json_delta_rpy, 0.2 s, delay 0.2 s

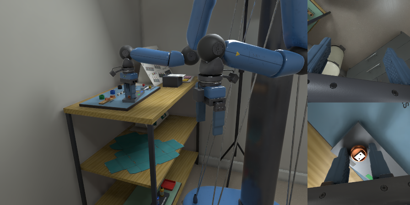R 456 -332 905, 0 0 -100, 50 -86 0, 36. L 288 216 939, 0 0 -100, 0 100 0, 94. Base. Camera 578 749 1200, -21 -93 -30, -97 24 -5

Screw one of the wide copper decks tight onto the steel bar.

{"right": {"position": {"x": 0.1, "y": -0.9, "z": -0.1}, "rotation": {"roll": 0.0, "pitch": 0.2, "yaw": 23.0}}}
